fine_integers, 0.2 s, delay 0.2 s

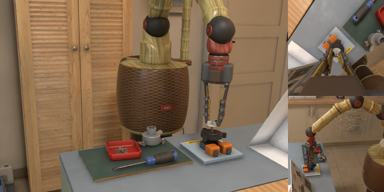R 677 -37 120, -1 0 -100, -64 -77 0, 25. Base. Camera 1520 -568 445, -91 32 -26, 32 95 2
67671,-3687,12048,-29515,10754,103,2482,0,0,0

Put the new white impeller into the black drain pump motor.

67654,-3710,11228,-29533,10708,100,1905,23,-14,-1
